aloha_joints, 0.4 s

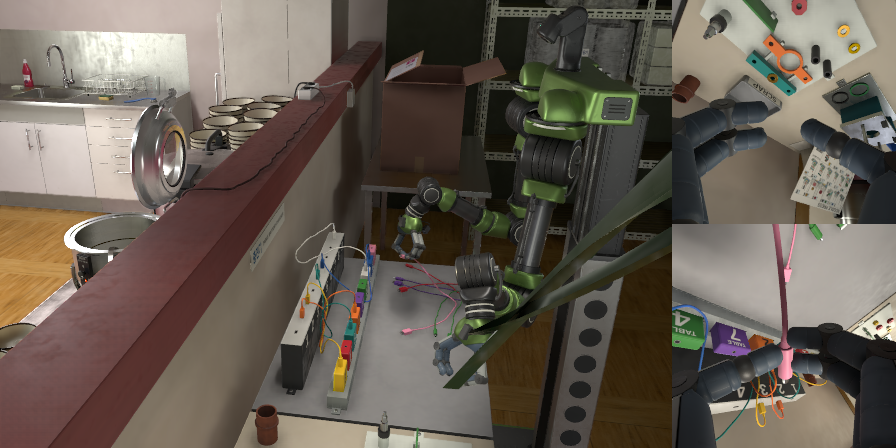R joints -13 -8 129 -4 -90 -117, 429 -69 209, 2 54 -84, -75 57 34, 3, tips 0 -10 126, 12 10 130, -12 11 130. L joints 62 10 123 -25 -98 -113, 296 657 291, 37 20 -91, -65 75 -9, 25, tips 0 21 129, 12 -20 131, -12 -20 130. Torso joints 717. Base. Camera 362 1750 1097, 15 -91 -39, -99 -17 1
[1.084, 0.177, 2.142, -0.438, -1.716, -1.969, 0.20, 0.000, 0.021, 0.129, 0.012, -0.020, 0.131, -0.012, -0.020, 0.130, -0.236, -0.147, 2.244, -0.067, -1.574, -2.038, 0.03, 0.000, -0.010, 0.126, 0.012, 0.010, 0.130, -0.012, 0.011, 0.130, 0.717, 0.000, 0.000, 0.000]

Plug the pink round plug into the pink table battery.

[1.084, 0.177, 2.143, -0.439, -1.716, -1.969, 0.20, 0.000, 0.021, 0.129, 0.012, -0.020, 0.131, -0.012, -0.020, 0.130, 0.129, -0.041, 2.405, 0.418, -1.771, -2.078, 0.00, 0.000, 0.001, 0.120, 0.012, 0.000, 0.124, -0.012, 0.000, 0.124, 0.717, 0.000, 0.000, 0.000]
